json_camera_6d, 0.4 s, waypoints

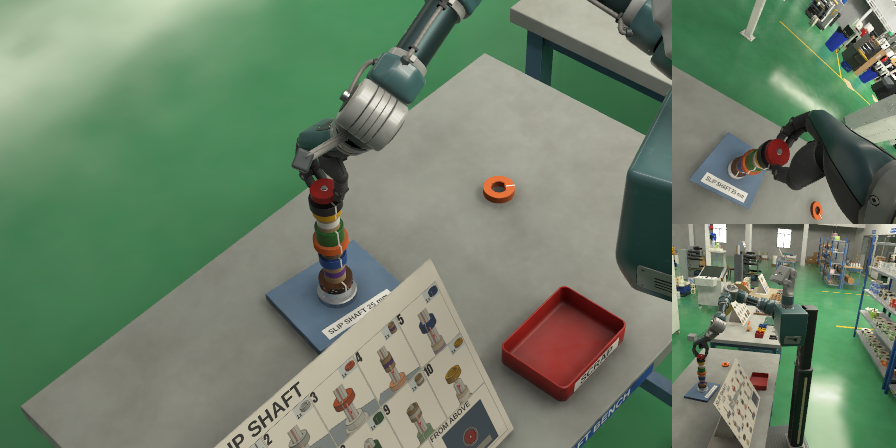R -14 -55 1612, 9 68 73, -62 -54 57, 32, tips 13 23 124, 25 72 125, 7 69 124, -10 42 56, -22 42 51. Base. Camera 1396, -8 -68 -73
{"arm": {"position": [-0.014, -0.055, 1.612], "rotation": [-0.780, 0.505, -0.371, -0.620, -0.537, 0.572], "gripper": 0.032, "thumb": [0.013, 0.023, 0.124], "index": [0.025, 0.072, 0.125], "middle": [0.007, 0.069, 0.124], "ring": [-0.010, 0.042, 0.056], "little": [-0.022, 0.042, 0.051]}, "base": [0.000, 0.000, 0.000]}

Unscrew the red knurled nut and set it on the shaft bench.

{"arm": {"position": [-0.015, -0.055, 1.613], "rotation": [-0.101, 0.736, -0.669, -0.991, -0.012, 0.136], "gripper": 0.018, "thumb": [0.017, 0.050, 0.116], "index": [0.023, 0.056, 0.121], "middle": [0.005, 0.057, 0.120], "ring": [-0.011, 0.043, 0.056], "little": [-0.022, 0.042, 0.051]}, "base": [0.000, 0.000, 0.000]}
